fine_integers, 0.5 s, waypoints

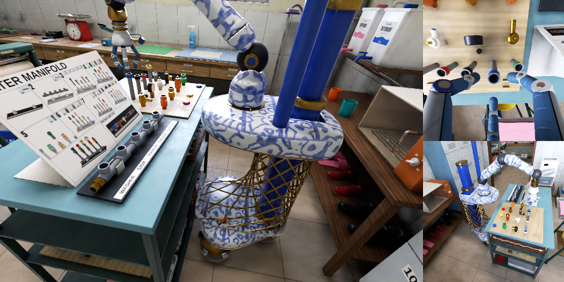R 614 -108 974, -1 0 -100, 54 84 0, 56, tips 0 -36 147, 31 18 146, -31 18 147. Base. Camera 99 754 1235, 9 -81 -58, -99 -16 6
61367,-10811,97352,-8726,-30081,-32,5590,0,-3595,14656,3119,1785,14639,-3119,1789,14685,0,0,0

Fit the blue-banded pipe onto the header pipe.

61330,-10701,95913,-8724,-30118,-23,4717,0,-3095,14656,2719,1585,14639,-2619,1489,14685,14,13,-2
